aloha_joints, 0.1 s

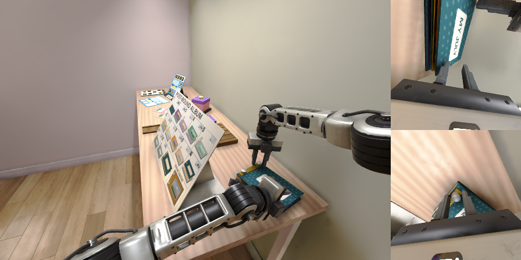R joints 91 28 -114 42 -72 75 26, 599 -304 849, 0 0 -100, -24 -97 0, 29. L joints 46 -12 -73 70 -148 34 100, 432 -300 857, 35 -82 -46, 18 -42 89, 30. Torso joints 377. Base. Camera 130 -8 1276, 87 -8 -49, -9 -100 0
[0.811, -0.211, -1.267, 1.228, -2.589, 0.592, 1.745, 0.27, 1.584, 0.483, -1.990, 0.738, -1.249, 1.310, 0.453, 0.27, 0.377, 0.000, 0.000, 0.000]

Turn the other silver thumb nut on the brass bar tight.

[0.812, -0.211, -1.270, 1.221, -2.584, 0.595, 1.742, 0.28, 1.571, 0.486, -1.954, 0.736, -1.281, 1.320, -0.024, 0.27, 0.377, 0.000, 0.000, 0.000]
